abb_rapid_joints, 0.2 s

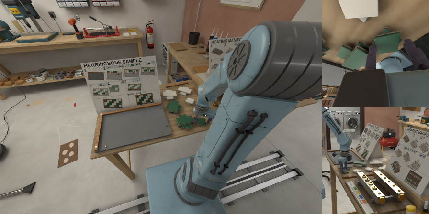R joints 30 5 3 138 -11 42 -1, 327 -134 30, 0 0 -100, -58 -81 0, 58. Torso joints 406. Base. Head -15 47. Camera 17 165 533, 66 -17 -73, -25 -97 0
MoveAbsJ [29.5,5.0,3.1,138.3,-11.5,42.4,-1.2], vmax, fine, tool0;
g_MoveTo 58.0;
Set_torso [405.8];
Set_base [0.0,0.0,0.0];
Set_head [-14.6,47.2];

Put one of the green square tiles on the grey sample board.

MoveAbsJ [29.5,5.3,3.1,138.5,-11.4,41.6,-0.9], vmax, fine, tool0;
Set_base [0.0,-0.2,0.0];
